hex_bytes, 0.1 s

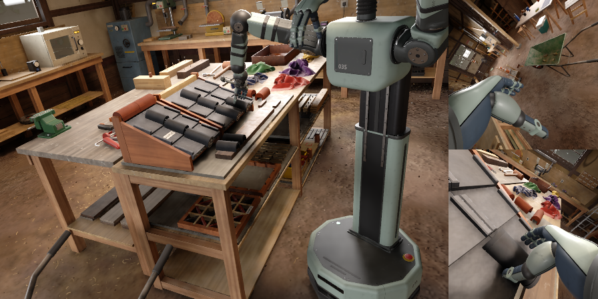R -9 585 1745, -32 93 16, 40 -2 92, 64, tips 13 1 104, 18 78 105, 4 78 105, -10 78 102. L 183 163 876, 0 100 0, 77 0 63, 81, tips 13 10 103, 18 -89 104, 3 -89 105, -11 -90 102. Base. Camera 1516, -6 44 89, 99 14 0

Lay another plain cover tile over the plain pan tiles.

80276676F8147E883D33E800800800800800800800800800800800800800800800800800800000800800800800800800800800800800800800800800800
